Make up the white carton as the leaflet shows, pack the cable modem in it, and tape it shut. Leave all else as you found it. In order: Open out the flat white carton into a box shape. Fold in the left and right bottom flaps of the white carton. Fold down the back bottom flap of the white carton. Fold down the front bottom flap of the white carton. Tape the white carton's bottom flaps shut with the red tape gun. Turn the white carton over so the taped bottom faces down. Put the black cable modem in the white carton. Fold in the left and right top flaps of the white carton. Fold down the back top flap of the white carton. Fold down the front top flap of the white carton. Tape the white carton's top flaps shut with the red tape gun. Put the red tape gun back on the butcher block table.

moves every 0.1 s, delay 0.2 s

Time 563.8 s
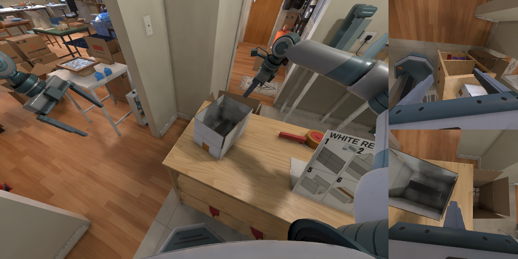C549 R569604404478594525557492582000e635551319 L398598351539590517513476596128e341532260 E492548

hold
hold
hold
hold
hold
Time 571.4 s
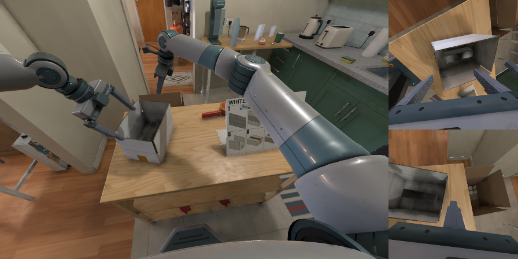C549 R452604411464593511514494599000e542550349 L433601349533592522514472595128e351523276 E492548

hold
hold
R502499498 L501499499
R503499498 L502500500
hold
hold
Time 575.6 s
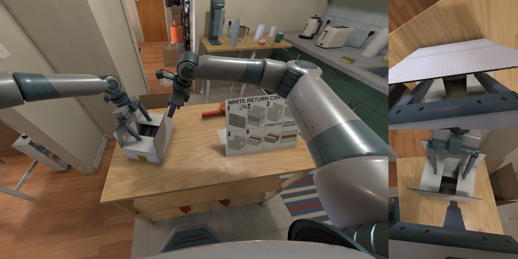C549 R472612371464592513516492598000e580553349 L436635371530595495515500599128e371541308 E492548

R470509504
R471512504
R473516504
R474520505
R475524508
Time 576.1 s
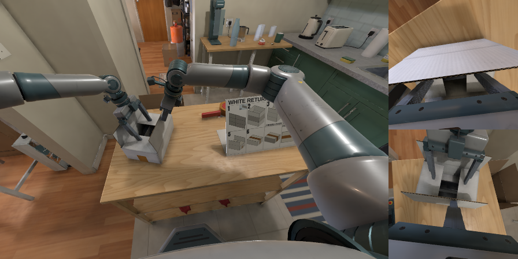C549 R462618373464593512515493599000e571557350 L436635371530595495515500599128e371541308 E492548

R479527512
R484527514
R491521513
hold
hold
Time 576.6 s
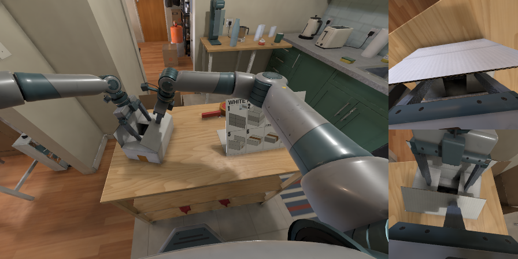C549 R453627376464592511515494599000e560564351 L436635371531595496515500599128e372541308 E492548

hold
R501502502
hold
L500498498500501500500
R501502503 L496481497501505501500
R501504504 L492460496502510502500
R500506505501501500500 L488442496503513503500e495472490
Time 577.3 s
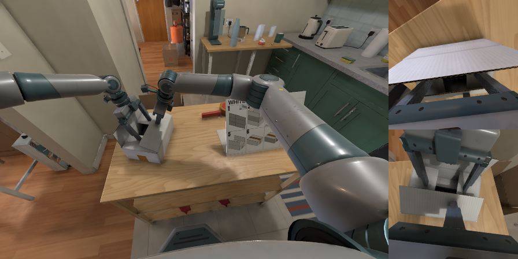C549 R452628377464592512515493599000e560564350 L436635371531595495515500599128e371540307 E492548

R499508502 L487432495504515503460e495466488
R499511502 L486433494505518503460e496469489
R498514501 L486440493505522504460e497472489
R498517501 L484458491508534507474e498481492
R499517501 L482476489511545509500e497488493
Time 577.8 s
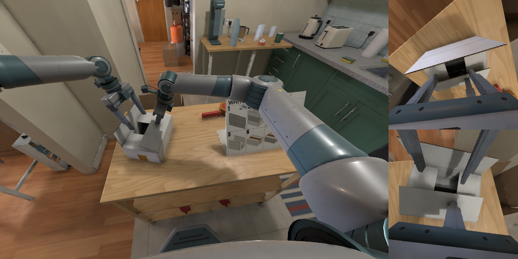C549 R452630378463592512515493599000e559565350 L432616370527596495530496595088e369531303 E492548

L481489487514555511500e494492491
L481495486516559512500e491495489
L482497486516561512500e487499486
L483499486516561512500e485501484
L484503489515557511500e484504483
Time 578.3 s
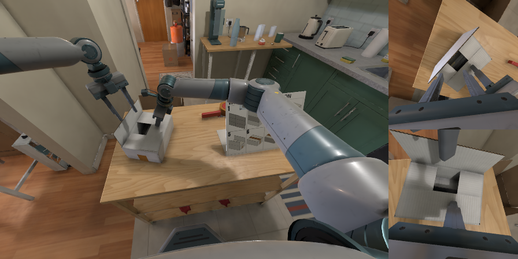C549 R451634378463592512516493599000e558567350 L424605365512599500583490554062e365525297 E492548

L486510490513551510500e484507484
L491525493509535507500
L496536495505520504500
L509532496
L521520496
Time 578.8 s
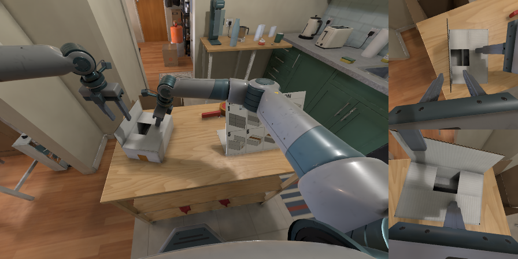C549 R451634379464592513516493599000e558568350 L418608362503599512600498492062e360526292 E492548

R502504501 L530511495
L533510494e517500519
L532515495
L530520495
L527524495
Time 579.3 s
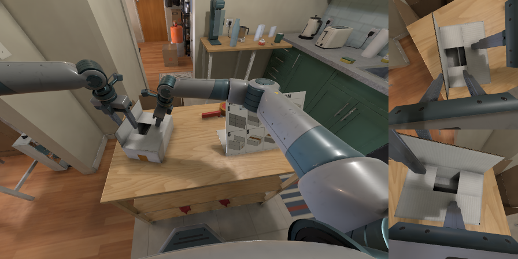C549 R451634379464592512516493599000e558568350 L426617360502599514599500484062e363530297 E492548

L524528496
L520530496
L516530497
L513529497
L508529498
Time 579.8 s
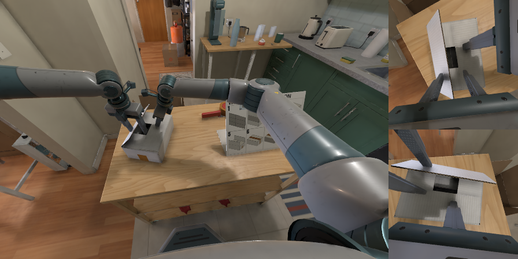C549 R451634379464592512516493599000e558568350 L434625359501599514599501484062e367533303 E492548

L504524498
L502519499
hold
L500507499
hold
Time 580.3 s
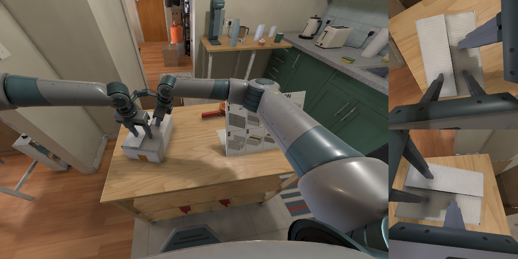C549 R451634379463592512516493599000e558568350 L438634359502599514599500484061e369538306 E492548

hold
R515488501500500499540e513490501
R529474502500500498540e524480502
R544468509501498492540e526470502
R554469519503496486540e516465503
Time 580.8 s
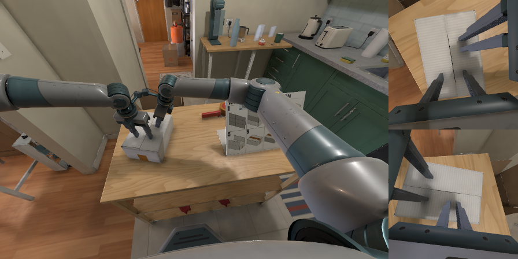C549 R454632379464593512516493599040e561566350 L438634358502599514599500484061e369538305 E492548

R561479528503495480540 Le502501502
R564486533503494476520
R567489537502494475500
R567493537502493475500
R568497537501493475500
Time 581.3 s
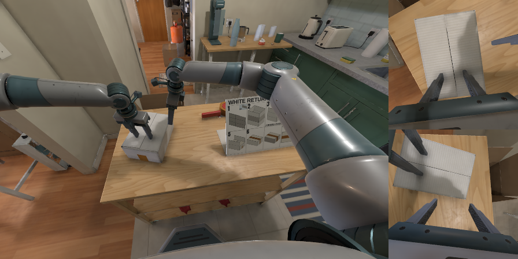C549 R476623389486598515507486599100e566553351 L438634358502599514599500484061e369538305 E492548

R567502537501493475500
R567506537500493474500
R566511537500493474500e484496500
R565515537499493474500
R564518536499494475500
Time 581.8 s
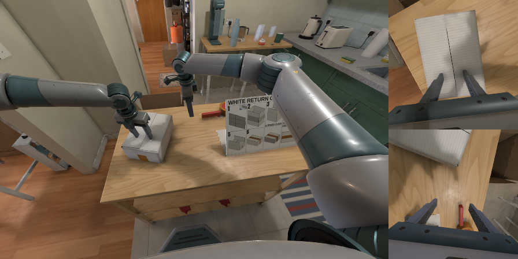C549 R499624402514598515494486599100e564549351 L438635358502599514599500484061e369538305 E492548

R563521535498494475500
R563524534498494475500
R561526534497494474500
R558526532497494476500
R542518523498496482500
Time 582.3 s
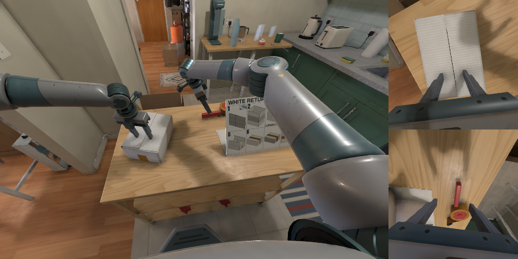C549 R526633418547587514481494598100e555554351 L438634358502599514599500484061e369538305 E492548

hold
R510504505
hold
hold
hold
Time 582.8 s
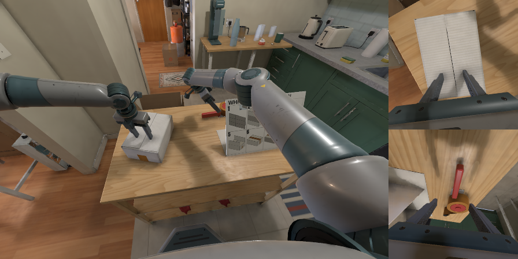C549 R536637423559579514477500597100e549560350 L438634358502599514599500484061e369538305 E492548

R505516501500499499500
R509531503
R511543504
R509545504
R506541503
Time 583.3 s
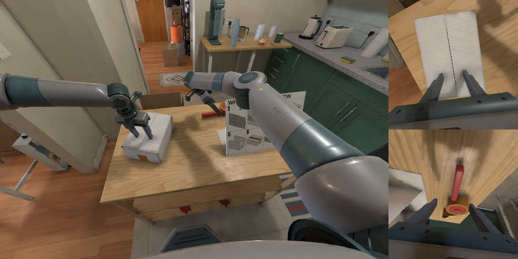C549 R538644425560579515476500597100e547565349 L438634358502599514599500484061e369538305 E492548

R504536501
R502524499
hold
hold
hold
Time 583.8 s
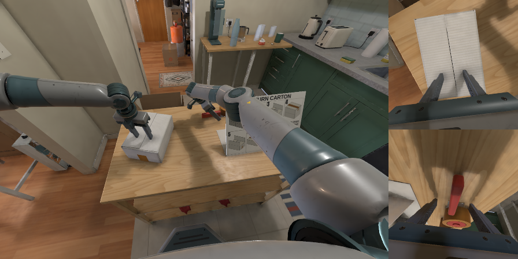C549 R540657426560579515476500597100e541575347 L438634358502599514599500484061e370538305 E492548

hold
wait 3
R500500499
hold
hold
hold
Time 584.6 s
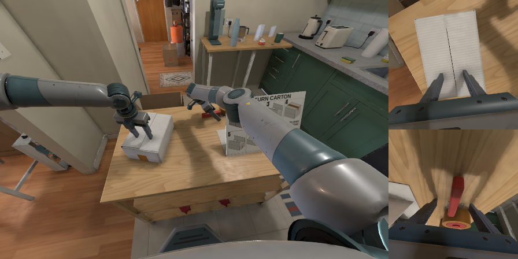C549 R540658426560579515476500597100e541576347 L438634358502599514599500484061e369538305 E492548

hold
R501499498500500500460
R501499498500500500460
R501499498500500500460
R501499498500500500460
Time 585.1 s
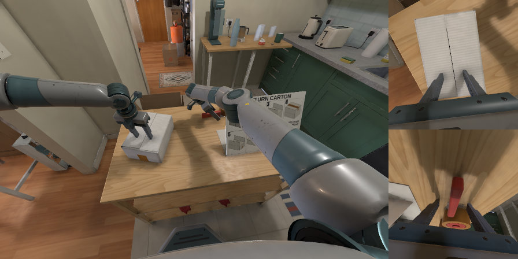C549 R540658426560579515476500597060e540576346 L438634358502599514599500484061e369538305 E492548

R501499498500500500460
R501499499500499500478
hold
hold
R501499498500500500500
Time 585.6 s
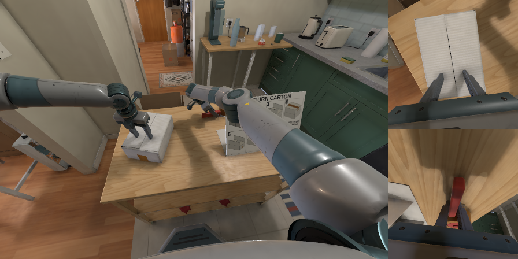C549 R540658426560579515476500597022e541576347 L438634358502599514599500484061e369538305 E492548

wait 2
R500477498e503483505
R497457498500500501500e514466508
R488441498502500506500
R475439496504501512500
R459445495505501520500
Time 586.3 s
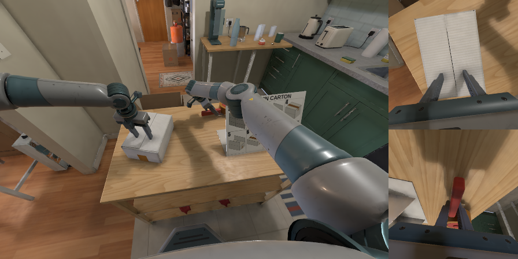C549 R538649425558580515476499597022e546567349 L438634358502599514599500484061e369538305 E492548

R447449495505502525500
R440452495506502529500e524468502 Le501506502
R436453495505503531500e521472501
R435452495505503531500
R434452495504503532500
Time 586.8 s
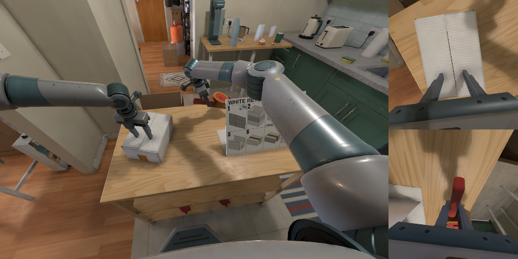C549 R521632424534592519479487597022e556554351 L438634358502599514599500484061e369538305 E492548

R434452495504503532500
R434452495503503532500
R433451494502503532500e508496500
R433450494501503532500e506497499
R434449494500503532500
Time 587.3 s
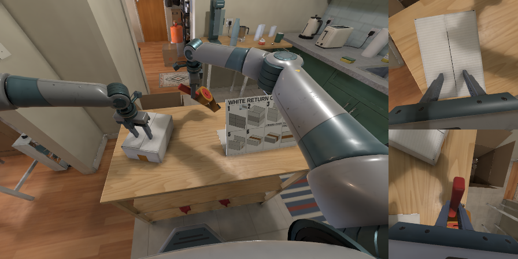C549 R493613422489597523492476597022e565548350 L438634358502599514599500484061e369538305 E492548

R434448493499502533500
R434447494499502533500
R435447494498502533500
R436447494497502533500e490514502
R438450494496501532500e486515501
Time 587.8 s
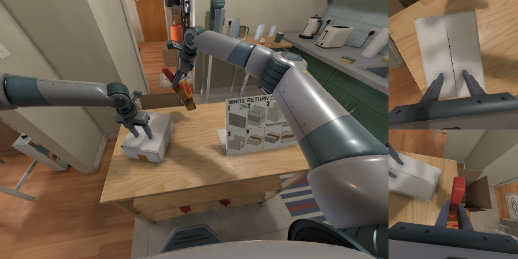C549 R467594420449583522506478597022e567549350 L438634358502599514599500484061e369538305 E492548

R446466497494501527500
R457486501492501521500
R470512506490501513500
R480533510489501508500
R486547512488501504500
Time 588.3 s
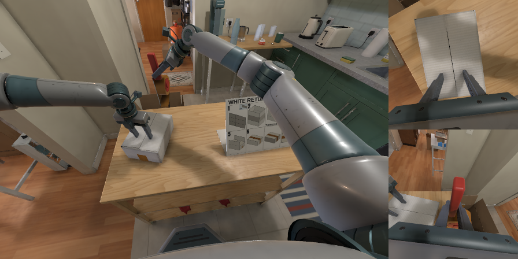C549 R447584419424564516512490599022e559556351 L438634358502599514599500484061e369538305 E492548

R490550512488501503500
R493537508
R497521503
hold
hold
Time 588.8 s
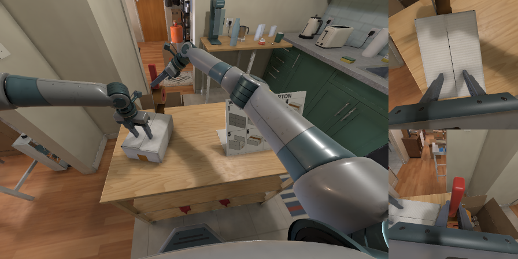C549 R443600423422562507513505599022e546565349 L438634358502599514599500484061e370538305 E492548

hold
hold
R502498495498502501500
R502498491496503501500
R502498488496504501500
R501498487498502501500
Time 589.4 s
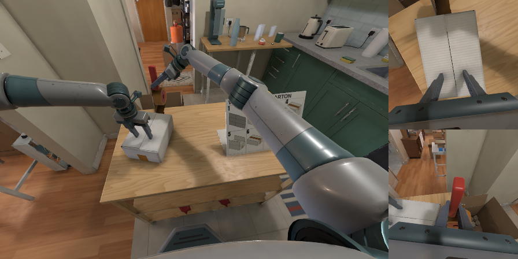C549 R443601423422562508515507599022e547566349 L438634358502599514599500484061e369538305 E492548

R501498489
R501498491
R500498493498499501500
hold
hold
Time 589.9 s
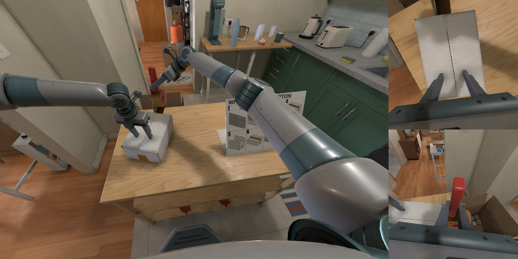C549 R443601419422561510517506598022e552567349 L438634358502599514599500484061e369538305 E492548

hold
R500496496
R500493497
R500486497e493490500
R500479497e493486500
R501473496e495482501
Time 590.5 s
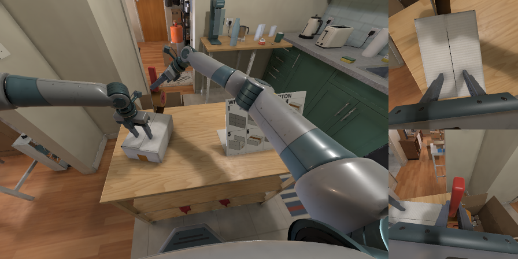C549 R443600419422561509516507598022e552567349 L438634358502599514599500484061e369538305 E492548

R501470496
R501468494499500500500
R500467493501500500500
R499471491503499500500
R498476489504498500500
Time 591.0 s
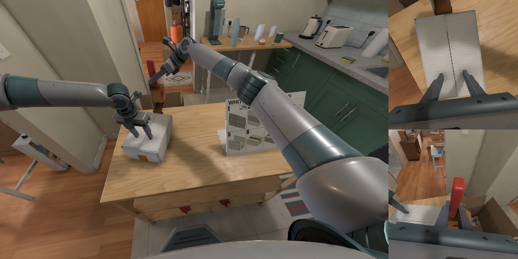C549 R443591419422562509517506598022e553562350 L438634358502599514599500484061e369538305 E492548

R498486485505498500500
R497494479507498499500
R497502473507498499500
R497505469507498499500
R496505464506499500500e522503500
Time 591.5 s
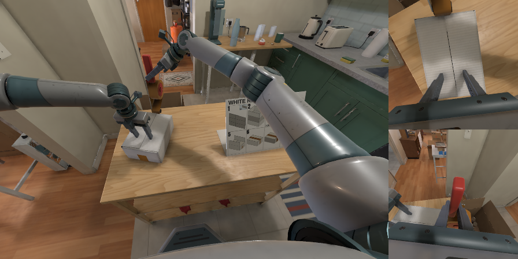C549 R442585413422562512515499599022e558559350 L438634358502599514599500484061e369538305 E492548

R496506459505499499500
R495506456504499499500
R495506455503499499500
R495506457502499499500
R495507460
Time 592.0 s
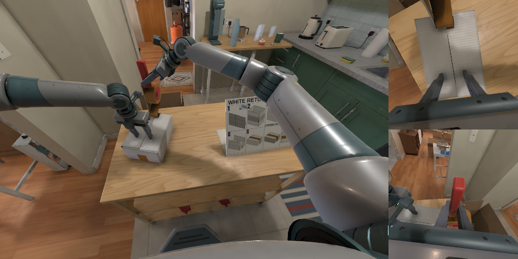C549 R440584399422561517514490599022e568558351 L437634359502599514599500484062e369538306 E492548

R497507472
R498507483
hold
hold
hold
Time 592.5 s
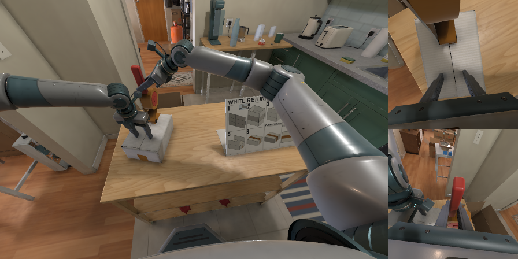C549 R438584389422560518513489598022e570557351 L437634359502599514599500484062e369538306 E492548

hold
L499497499
L498490499499497500500
L494487501495484496500
L490487504490468492500e497498497
L485492507485454489500e495503496
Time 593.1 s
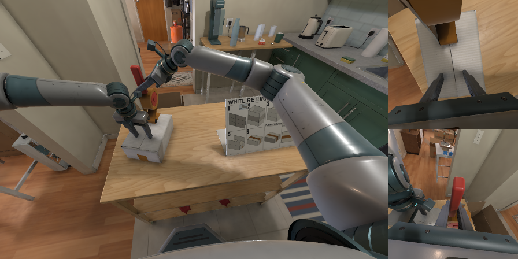C549 R438584388422560517513489599022e570557350 L437633358502599513599499488062e369537305 E492548

L483495509482445487500e494508496
L482497510481441486500e492514495
L482498510480439486500e490516493
L483498511480439485500e489515491
L483497512481439485500e488515490
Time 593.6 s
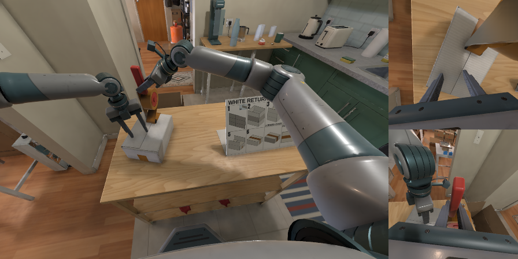C549 R438585388422561517513489599022e571557350 L431631362517599496582488556062e366540302 E492548

L484499512482443486500e488513489
L486502512484449488500
L490510508489464492500
R500506496500500500500 L494516505
R498504479504500499500 L498515502497491498500
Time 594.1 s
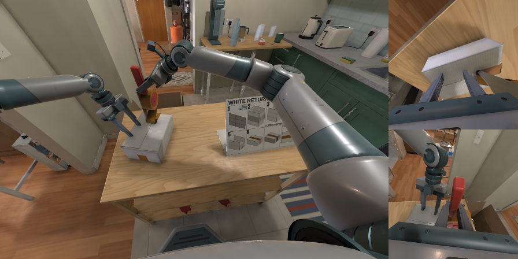C549 R438584388422561517513489598022e571557350 L425631366538592494521498598062e361545298 E492548

R495502459510500498500
R493502442514500498500 L501506499500499500500
R492504435516500497500
R491505433516500498500e490501501
R491506432516499498500 Le502501502
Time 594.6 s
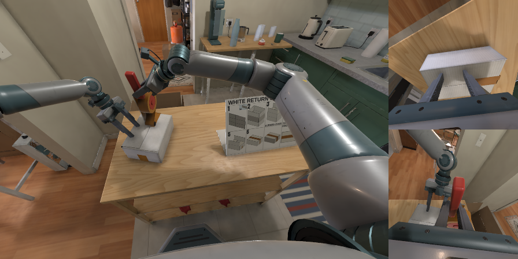C549 R436585374424559526514475596022e572555350 L424634367541591495513500599062e360547298 E492548

R491508432516499498500
R490509432515499498500
R491510432516500498500
R490512433515500498500
R491513433515500498500
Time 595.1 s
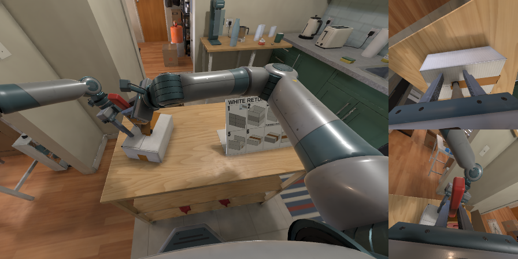C549 R433587348426554540512452587022e562557351 L424633367541591495513500599062e361546298 E492548

R491514434515499498500
R491515435515499498500e433511489
R491516437515500498500e429509486
R492514445512500498500
R494511454508500499500
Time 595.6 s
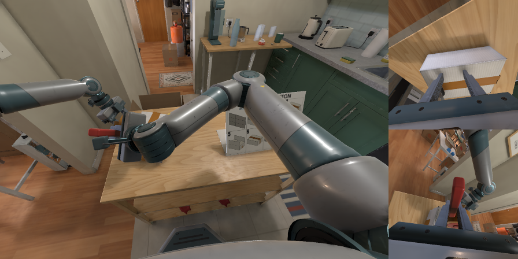C549 R430591324427545552510432573022e537561349 L424633367541591495513500599062e361546298 E492548

R495510466504501499500
R496511475502501500500
R496514483501502500500
R497516490498502500500
R498520498497502500500
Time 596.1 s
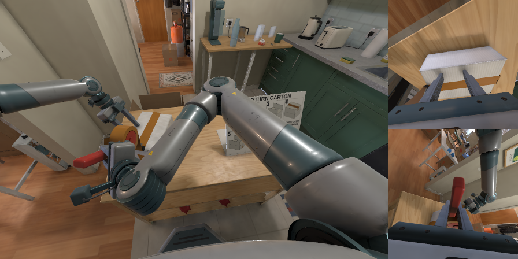C549 R427595310428539558510424564022e519564343 L424633368541591495513500599062e361546298 E492548

R500518506
R501519506
R502520505e505509500
R502521506501501500500e505508500
R503518509499501500500e511507503
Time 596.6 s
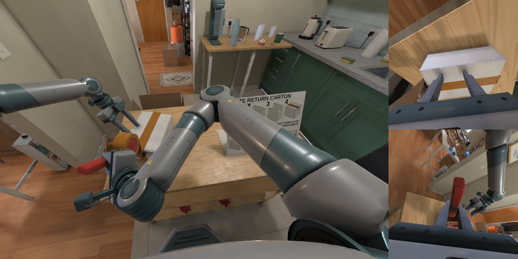C549 R427603309429542556511428568022e520570342 L424633367541591495513500599062e361546298 E492548

R504507517493500501500e525502507
R505495524488500502500
R506486530484500502500
R507482531483500503500
R506482530484500503500
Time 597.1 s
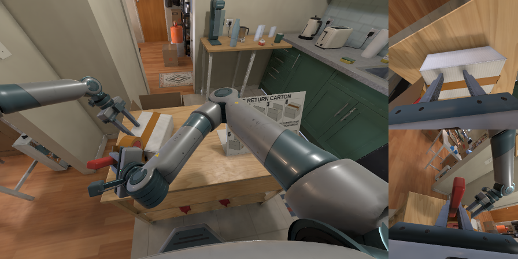C549 R428607315428549550513439578022e531573345 L424634367541591495513500599062e361547298 E492548

R506484528485500503500
R505489523490501502500
R504492516495501501500
R502495505498502501500
R501493497498501500500 L500506498
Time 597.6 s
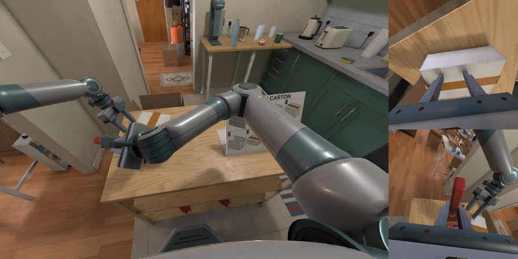C549 R429602323426556536514460591022e547571349 L424634368541591495513500599062e361547298 E492548

R501482495495499501500
R501467496491497501500e510475505
R502451505488497502500e518465506
R504444513489498502500e522458506
R504454513492499502500
